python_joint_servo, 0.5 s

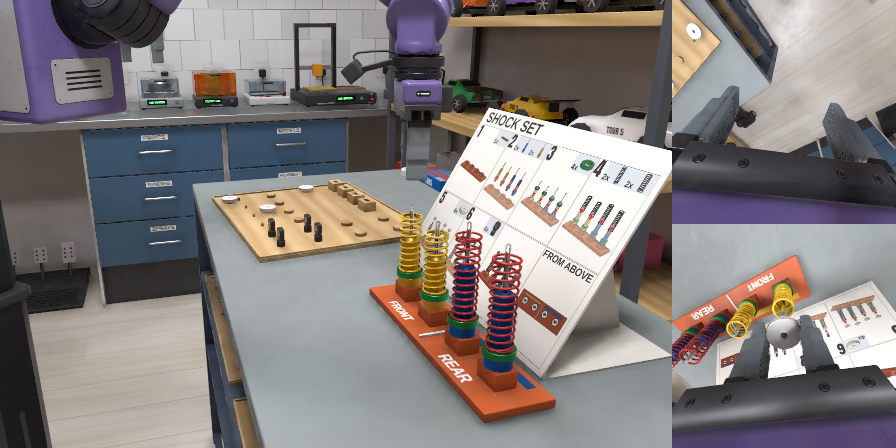R joints 154 28 -73 106 39 -50 -21, 185 -652 1032, 0 0 -100, 86 52 0, 36. L joints 155 13 23 102 -4 -72 49, 490 166 1153, 0 0 -100, 0 100 0, 94. Torso joints 837. Base. Camera -593 -950 1220, 83 45 -31, 48 -88 0
right.servo_j([2.694, 0.484, -1.266, 1.859, 0.672, -0.873, -0.370])
right.gripper.move(0.036)
left.servo_j([2.706, 0.232, 0.401, 1.777, -0.071, -1.258, 0.847])
left.gripper.move(0.094)
torso.move(0.837)
base.move(0.000, 0.000, 0.000)

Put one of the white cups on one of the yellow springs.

right.servo_j([2.677, 0.538, -1.242, 1.857, 0.665, -0.807, -0.402])
right.gripper.move(0.026)
left.servo_j([2.706, 0.231, 0.402, 1.777, -0.070, -1.258, 0.848])
